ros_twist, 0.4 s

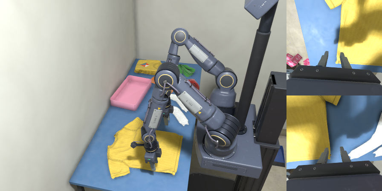R 361 -111 85, -12 0 -99, 0 -100 0, 38. L 361 227 84, -13 0 -99, 0 -100 -1, 38. Base. Camera 163 1032 1159, 23 -76 -60, -96 -27 -3

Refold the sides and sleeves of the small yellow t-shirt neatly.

right_twist: {linear: {x: 0.195, y: -0.035, z: 0.014}, angular: {x: -0.01, y: -0.17, z: 0.00}}
right_gripper: {position: 0.045}
left_twist: {linear: {x: 0.195, y: 0.031, z: 0.012}, angular: {x: 0.00, y: -0.18, z: 0.00}}
left_gripper: {position: 0.045}
cmd_vel: {linear: {x: 0.000, y: 0.000}, angular: {z: 0.000}}
